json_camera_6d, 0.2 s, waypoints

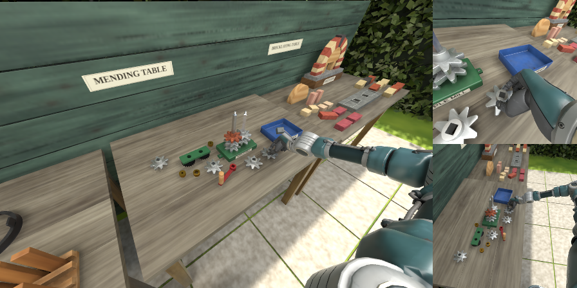R 271 33 774, -42 54 73, 36 -64 68, 13, tips 18 27 124, 16 66 125, 7 45 63, -10 43 55, -22 42 50. Base. Head -23 42. Camera 575, 0 -74 -68
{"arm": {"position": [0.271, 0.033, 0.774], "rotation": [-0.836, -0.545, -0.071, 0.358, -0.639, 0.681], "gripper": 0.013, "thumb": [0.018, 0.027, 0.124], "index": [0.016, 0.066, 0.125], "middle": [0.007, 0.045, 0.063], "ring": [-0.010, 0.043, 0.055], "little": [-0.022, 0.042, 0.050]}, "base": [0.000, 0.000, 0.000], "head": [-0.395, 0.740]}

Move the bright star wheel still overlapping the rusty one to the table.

{"arm": {"position": [0.272, 0.034, 0.775], "rotation": [-0.836, -0.546, -0.059, 0.365, -0.633, 0.683], "gripper": 0.000, "thumb": [0.018, 0.027, 0.124], "index": [0.016, 0.066, 0.125], "middle": [0.007, 0.045, 0.063], "ring": [-0.010, 0.044, 0.055], "little": [-0.021, 0.041, 0.051]}, "base": [0.000, 0.000, 0.000], "head": [-0.403, 0.739]}
